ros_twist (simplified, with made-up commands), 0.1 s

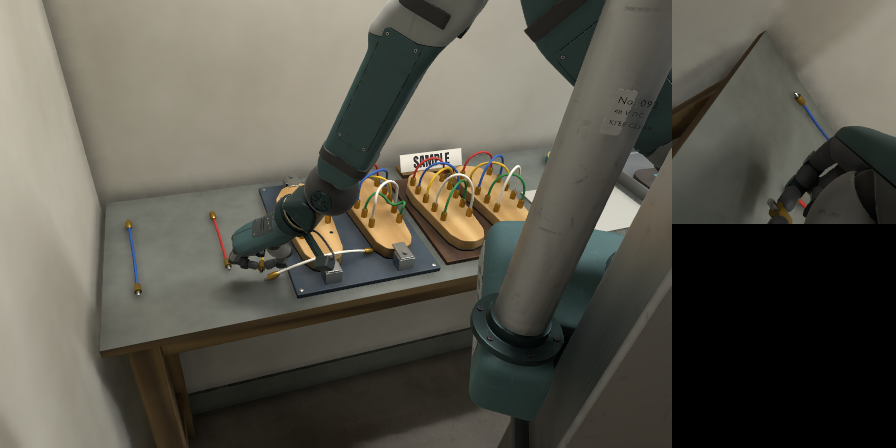R 144 537 25, 33 8 -94, -29 96 -2, 1, tips 18 34 106, 19 57 108, 7 44 66. Base. Camera -436 279 612, 77 18 -61, 27 -96 6

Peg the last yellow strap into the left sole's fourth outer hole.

twist: {linear: {x: -0.002, y: 0.001, z: 0.203}, angular: {x: -0.02, y: 0.03, z: -0.04}}
gripper: {position: 0.000}
thumb: {thumb_x: 0.000, thumb_y: 0.000, thumb_z: 0.000}
index: {index_x: 0.000, index_y: 0.000, index_z: 0.000}
middle: {middle_x: 0.000, middle_y: 0.010, middle_z: -0.014}
cmd_vel: {linear: {x: 0.000, y: 0.000}, angular: {z: 0.00}}
